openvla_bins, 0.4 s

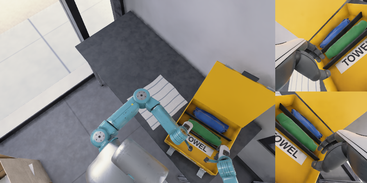R 462 362 1099, 1 43 90, 57 -74 35, 35, tips 15 22 124, 21 72 125, 4 72 125. L 286 243 1157, 1 43 90, -63 70 -33, 36, tips 15 -21 124, 21 -72 125, 4 -72 125. Base. Camera 1339, -4 -39 -92

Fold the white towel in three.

99 162 111 122 125 130 94 128 128 128 128 128 128 128 128 128 99 162 112 121 124 130 95 128 128 128 128 128 128 128 128 128 128 128 128
